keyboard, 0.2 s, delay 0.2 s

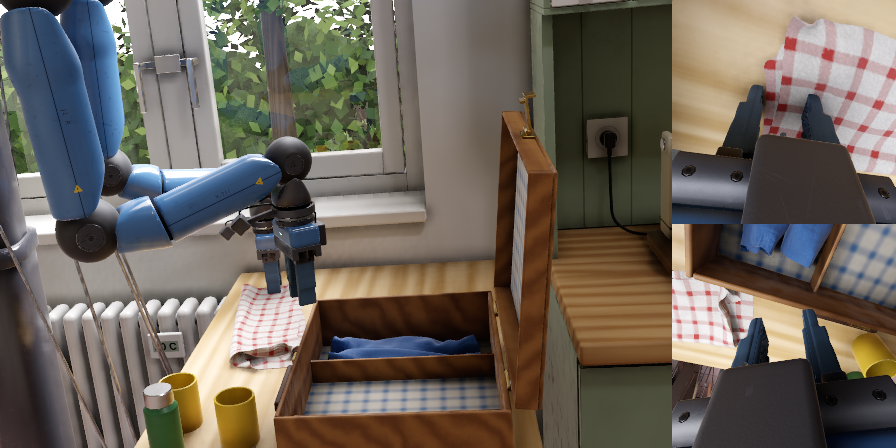R -104 507 1330, 0 100 0, 37 0 -93, 35. L -197 645 1765, 0 100 -1, 2 -1 -100, 39. Base. Camera 659, -3 28 96, 100 10 0

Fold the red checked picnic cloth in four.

L> s1 x6
